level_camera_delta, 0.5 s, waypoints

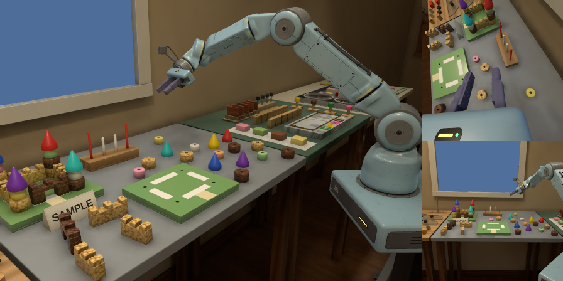R -159 212 1120, -65 54 -53, -63 2 78, 34. Camera 439, 0 33 95, 100 -1 0

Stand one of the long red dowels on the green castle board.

R385587487499545502488
